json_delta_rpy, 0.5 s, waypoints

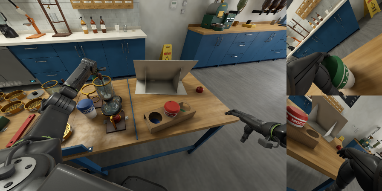R 466 -327 909, 18 10 -98, 93 30 20, 81, tips 12 -24 96, 18 103 96, 3 103 97, -10 103 94, -24 99 77. L 644 534 888, 0 0 -100, -78 -63 0, 81, tips 13 23 96, 18 -102 96, 3 -103 98, -10 -103 94, -24 -100 76. Base. Head 16 44. Camera 132 23 1330, 69 20 -70, 28 -96 0

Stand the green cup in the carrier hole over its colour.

{"right": {"thumb": {"thumb_x": 0.0, "thumb_y": -0.2, "thumb_z": -0.1}, "index": {"index_x": 0.1, "index_y": 0.3, "index_z": -0.8}, "middle": {"middle_x": -0.1, "middle_y": 0.0, "middle_z": -0.1}, "ring": {"ring_x": -0.1, "ring_y": 0.0, "ring_z": -0.1}, "little": {"little_x": -0.5, "little_y": 1.2, "little_z": -1.4}}, "left": {"position": {"x": 0.0, "y": 0.0, "z": 0.1}, "thumb": {"thumb_x": 0.5, "thumb_y": -0.4, "thumb_z": -0.4}, "index": {"index_x": 0.2, "index_y": 1.9, "index_z": 1.8}, "middle": {"middle_x": 0.1, "middle_y": 22.8, "middle_z": 7.4}, "ring": {"ring_x": 0.0, "ring_y": 24.0, "ring_z": 8.1}, "little": {"little_x": 0.8, "little_y": 19.8, "little_z": 13.2}}}
